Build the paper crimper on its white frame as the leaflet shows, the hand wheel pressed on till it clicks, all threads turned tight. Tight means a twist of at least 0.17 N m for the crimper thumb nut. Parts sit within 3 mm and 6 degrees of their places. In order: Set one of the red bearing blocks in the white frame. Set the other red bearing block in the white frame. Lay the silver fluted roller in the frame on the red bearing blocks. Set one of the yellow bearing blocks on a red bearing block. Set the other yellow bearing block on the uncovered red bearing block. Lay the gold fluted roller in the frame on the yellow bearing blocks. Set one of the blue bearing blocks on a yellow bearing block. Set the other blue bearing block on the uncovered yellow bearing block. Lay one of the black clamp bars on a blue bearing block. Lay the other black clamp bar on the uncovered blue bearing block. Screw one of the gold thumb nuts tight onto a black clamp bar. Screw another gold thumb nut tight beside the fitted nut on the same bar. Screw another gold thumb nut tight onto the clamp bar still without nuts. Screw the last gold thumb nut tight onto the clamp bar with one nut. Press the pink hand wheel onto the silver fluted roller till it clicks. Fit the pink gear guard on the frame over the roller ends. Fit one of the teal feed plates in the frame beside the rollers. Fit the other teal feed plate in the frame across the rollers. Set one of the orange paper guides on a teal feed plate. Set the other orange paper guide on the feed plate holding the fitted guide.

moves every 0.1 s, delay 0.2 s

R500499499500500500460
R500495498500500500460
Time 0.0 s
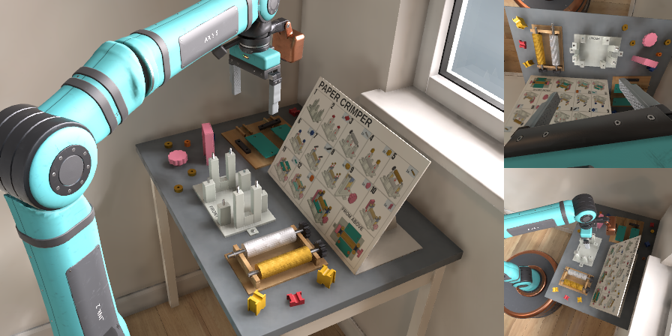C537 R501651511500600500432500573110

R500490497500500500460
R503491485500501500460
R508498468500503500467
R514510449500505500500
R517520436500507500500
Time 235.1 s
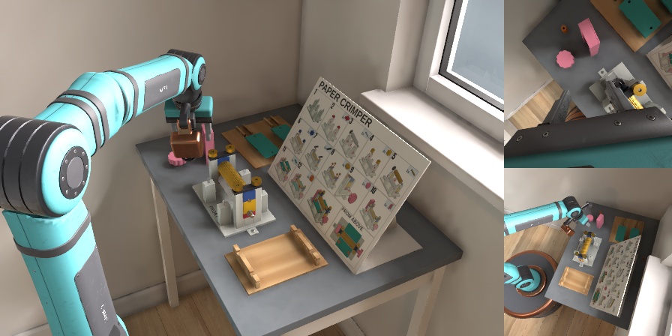C537 R459694542498594533600500505066

R475543535509490502500
R484536521507493502500
R492527510504496501500
R497514503
R500506500501499500500
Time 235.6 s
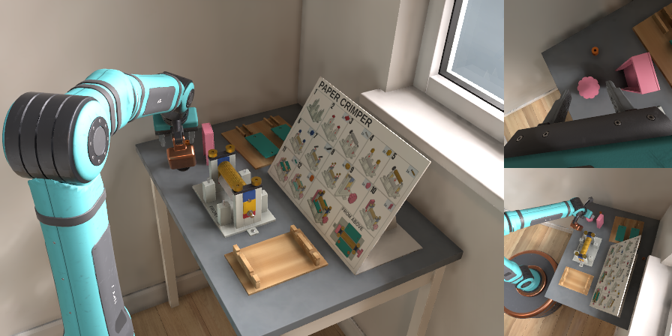C537 R447711559490589545598500521066

hold
hold
hold
hold
hold
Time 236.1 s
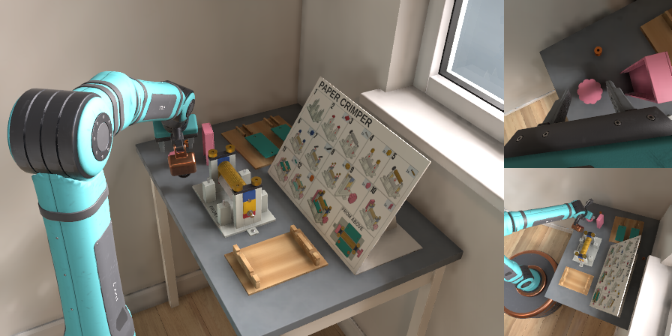C537 R447714559489588546597500523066

hold
R501498499
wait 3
R499504499
R499510498
R499518498
R500522499
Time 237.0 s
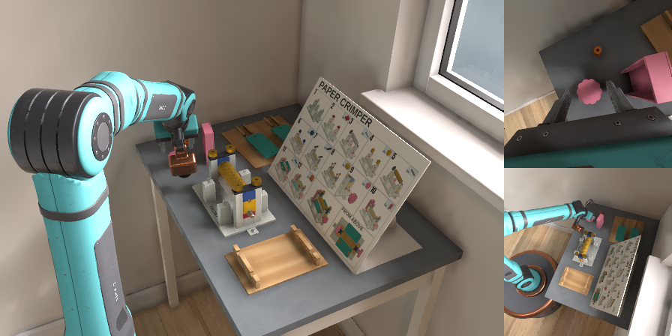C537 R447716559489588546597500523066

R500521499
R500515499
R500507499
R500501499
hold
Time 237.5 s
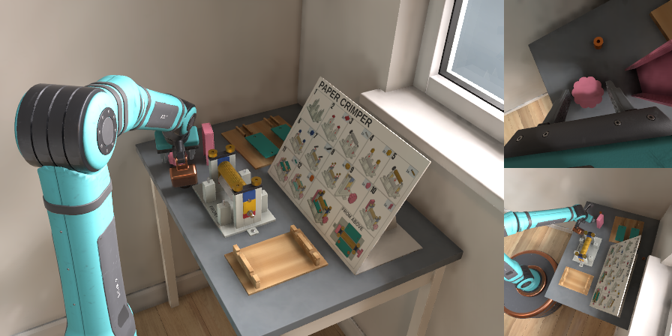C537 R447724559489588546597500523066

hold
R500498499500500500460
R500499499500500500460
R500499499501500500460
R500499499501500500490
R500497499500500500490
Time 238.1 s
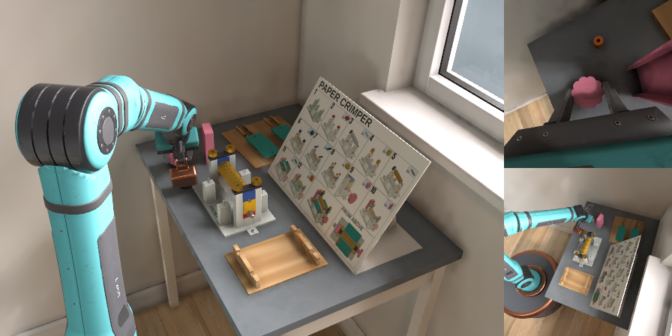C537 R447724559489588546597500523052

R500488499500500500490
R499476496
R497461481500499500500
R497452464498495499500
R503451446493485498500
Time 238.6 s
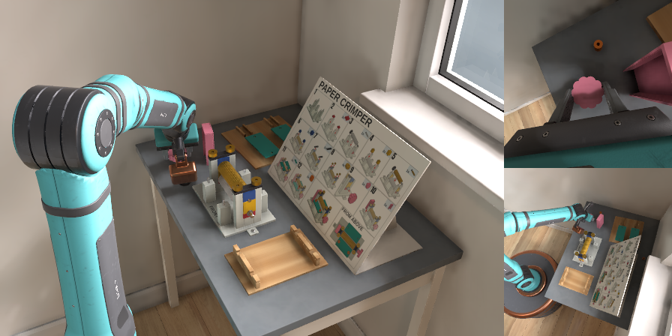C537 R447718558489588546597500523052

R511457436488472495500
R521466431483460491500
R529470429481452487500
R536473431481447483500
R541475434483445479500
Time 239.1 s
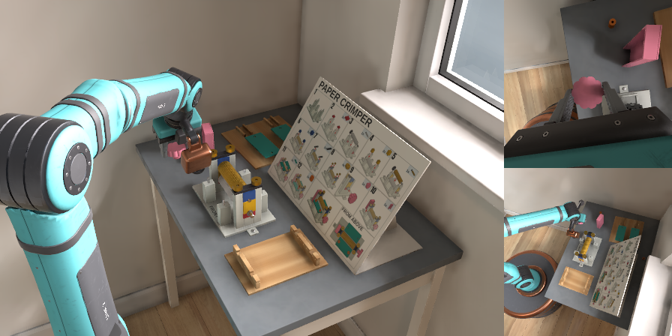C537 R451701534483595528583498556052

R545476440486445476500
R549477445490445474500
R551478450495445473500
R551479455500445473500
R549481460504448474500
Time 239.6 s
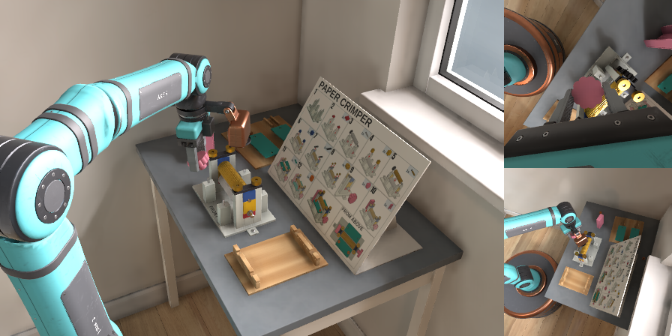C537 R470690507507600501512498599052

R546484465508450476500
R539489471509456480500
R531494476510462484500
R525499481510467487500
R522502484511471489500
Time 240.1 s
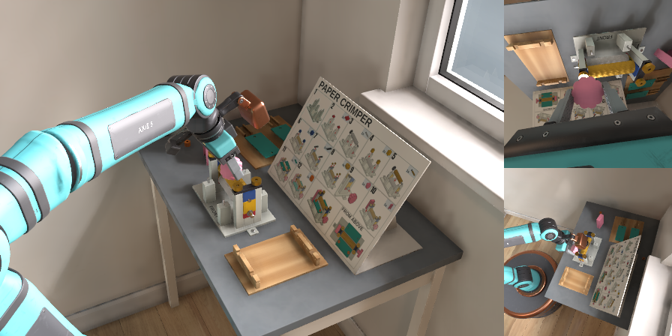C537 R490683491532591526440499580052

R518506486511474491500
R515510487510477493500
R512512488509478494500
R512514489509478495500
R510517490509478496500
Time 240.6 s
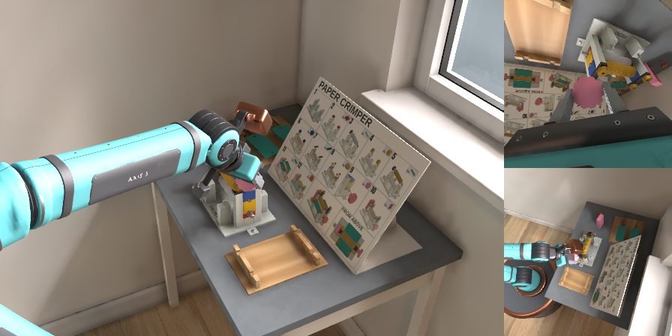C537 R499686484527580553412499547052

R509520491509478497500
R508521491510478497500
R508525490511476498500
R508530489513473499500
R509535489514471501500
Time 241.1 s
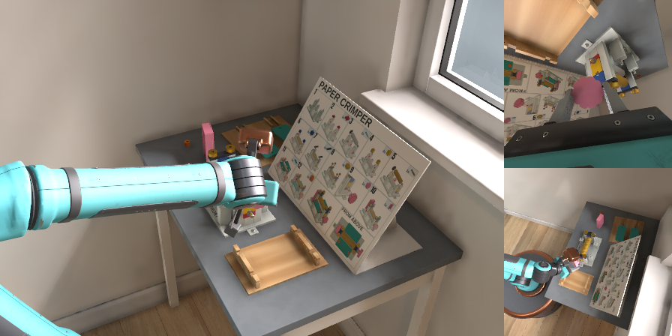C537 R503695480510570570401499515052

R508537490514470502500
R504538494514469503500
R499537500514470504500
R495528507510477503500
R492515513505487502500
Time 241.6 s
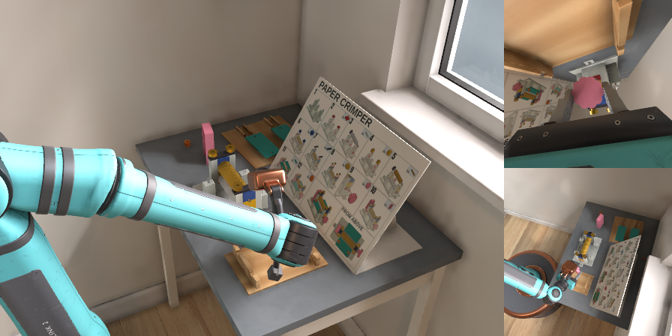C537 R506710476475553581404500471052

R491504512
hold
hold
hold
hold
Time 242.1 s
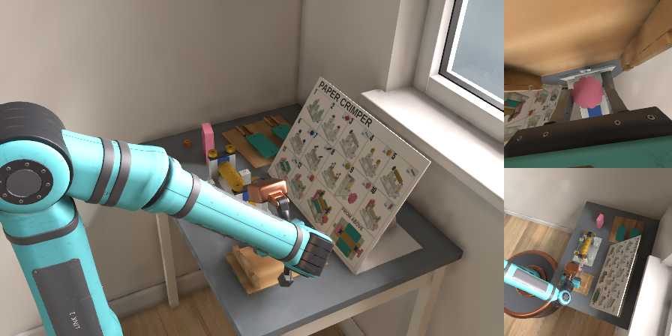C537 R504716480461547579410500456052

hold
R499499500
R499499501
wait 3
R497499504500499500500
R495499508
R494499510
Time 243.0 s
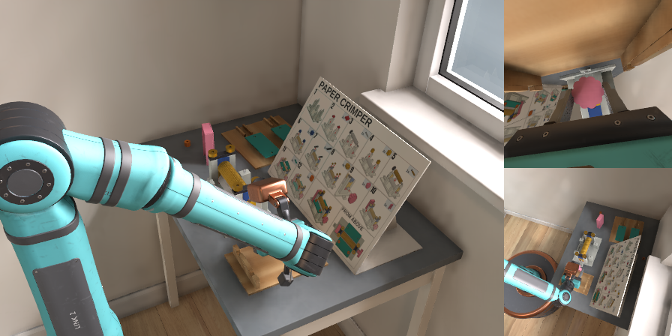C537 R504716481461547579410500456052

R495499509
R495498508
R495498507
R495499508
R495500509
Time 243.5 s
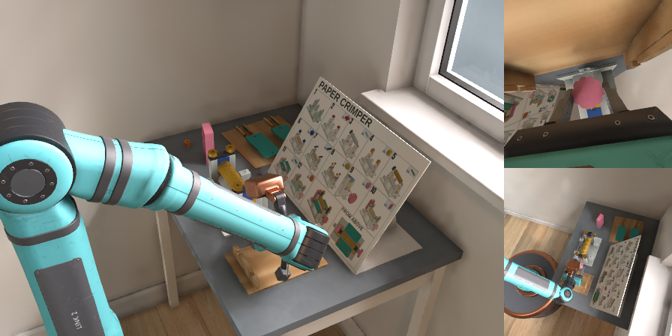C537 R502716484461548579410499455052

R495500509500500501500
R495500509
R495501509
R494502510
R494502510
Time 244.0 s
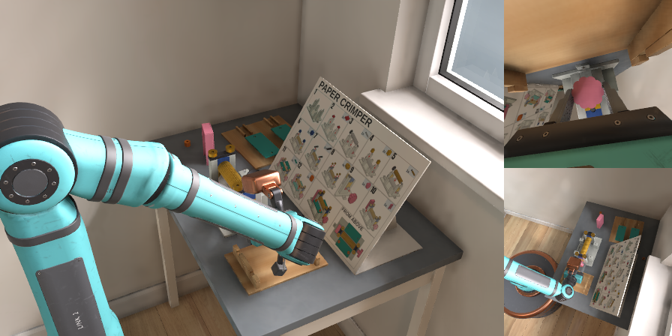C537 R501716488460547579410499456052

hold
hold
R497501504
R499499499
R500499497
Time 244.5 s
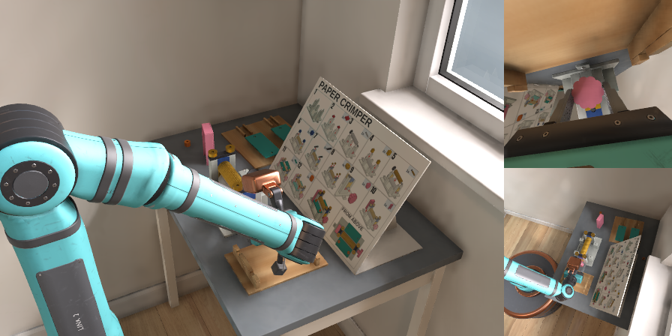C537 R501716488460548579410499456052

R500499496501500500500
R500499496
R500499497
hold
hold
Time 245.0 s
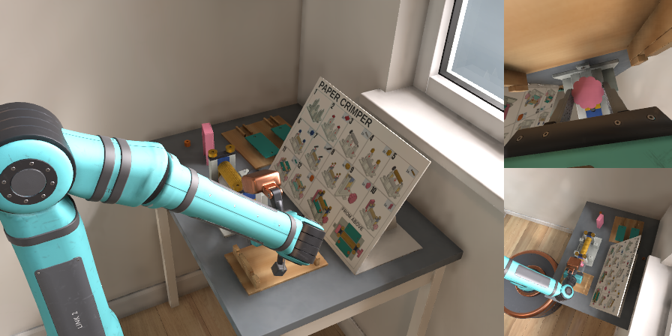C537 R501716487461547579410499456052

R500499498500500500515
hold
hold
hold
R501497496
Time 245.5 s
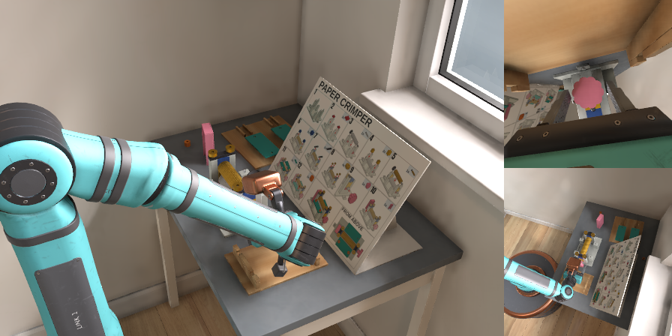C537 R501716487461547579410499456067

R505492488
R505480483499503499500
R501465484496508498500
R491453495492515497500
R482449510488520496500
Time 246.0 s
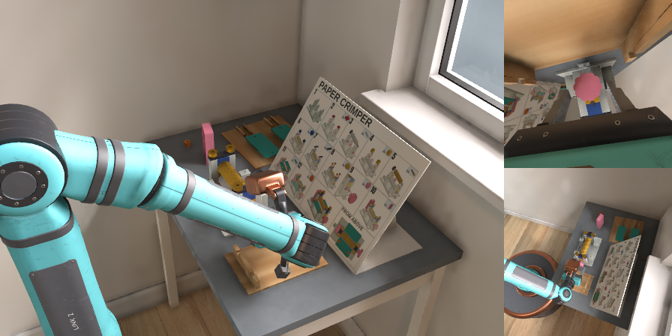C537 R503712483463548579409499458067

R478452522486523496500
R479460527486523497500
R482468528488522498500
R484473528489521498500
R484478529489520499500
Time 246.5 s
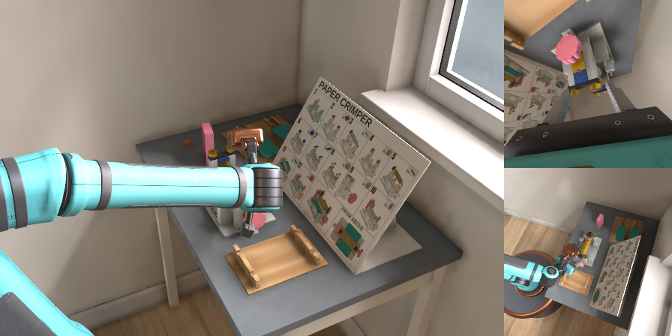C537 R495693489489565575401498487067

R485481530489520500500
R486484531489520501500
R486485531489520502500
R485487533488521503500
R485489534488522504500
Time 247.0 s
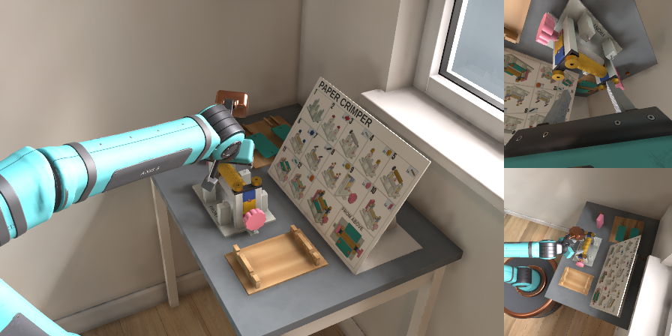C537 R489684502511578562402499519067

R486490536488523505500
R484492542487526507500
R480494552484531510500
R478499561483535513500
R477504566484537515500
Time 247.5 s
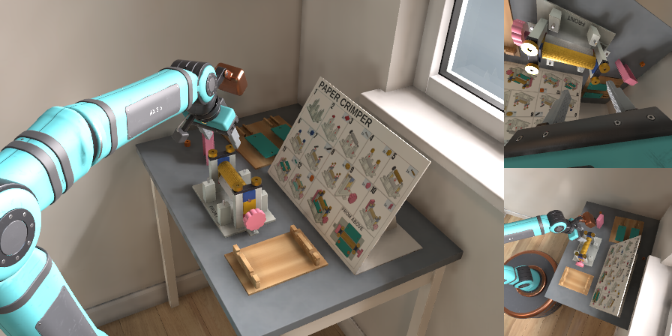C537 R481680521523591535418499557067

R478510567486535516500
R479515567489532516500
R482521564492528515500
R485527558494524514500
R489528543496518511500
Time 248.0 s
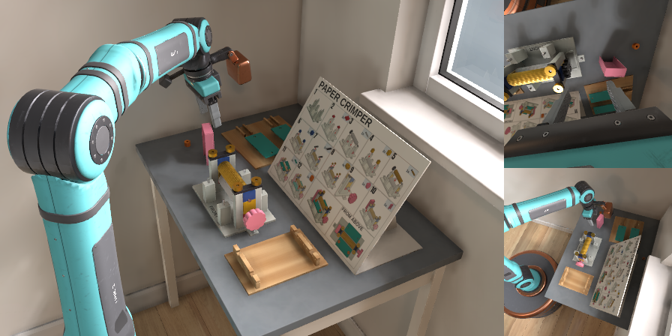C537 R472685551510599505458500591067

R494525526498512507500
R497516511500506504500
hold
hold
R500499499500500500500
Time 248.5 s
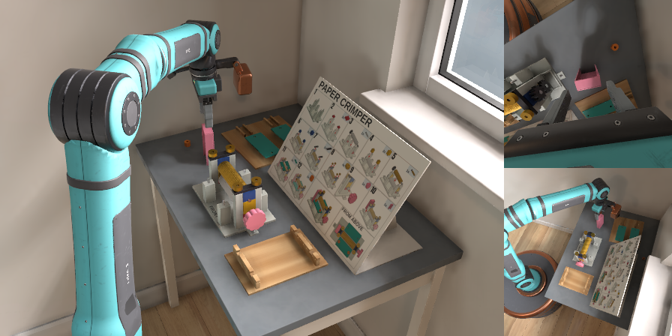C537 R468695564500600500475500597067

hold
hold
R500502499
R500509499
R500519498
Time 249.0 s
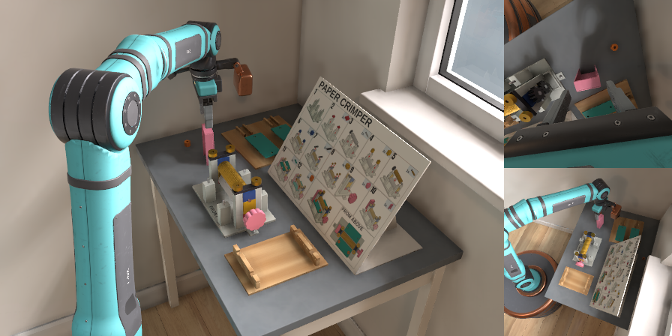C537 R469695564500600500475500597067

R501528498
R501528498
R500522499
R500513499
hold
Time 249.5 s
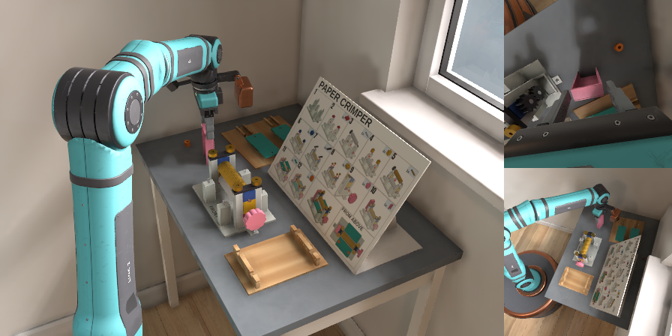C537 R469705564500600500475500597067

R500501499
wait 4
R500498498
R500497498
hold
hold
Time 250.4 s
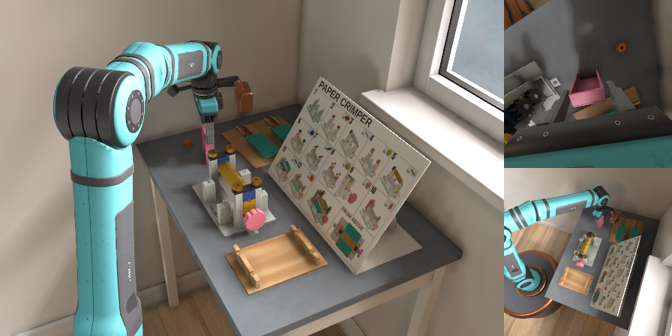C537 R469708564500600500475500597067

hold
R500499499500500500460
R500499499500500500460
R500499498500500500460
R500499498500500500490
R500496498500500500490
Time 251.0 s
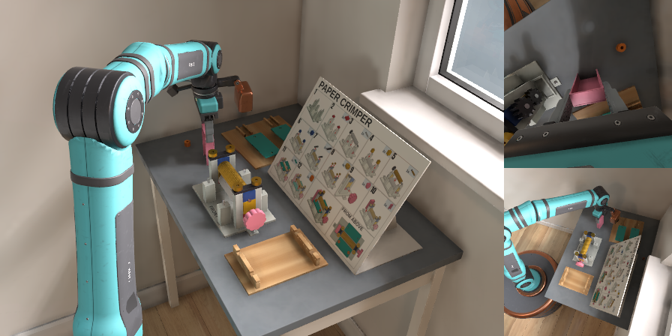C537 R469707564500600500475500597053

R500487499500497500490
R501474498500490500500
R502458492501474500500
R504448485501457500500
R506447479500446500500
R507452475500441500500
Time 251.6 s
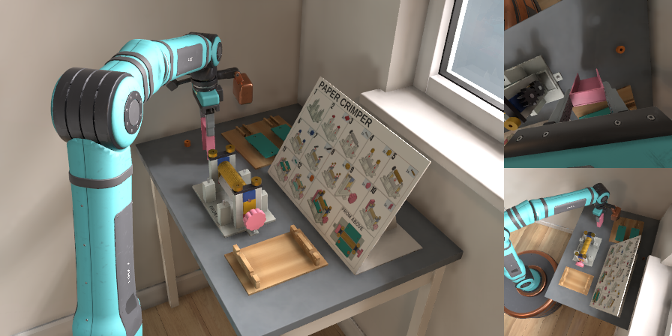C537 R469700563500600500463500593053

R508459471500440500500
R509463467500440500500
R511466462500440500500
R512472458500442500500
R512484458500449500500
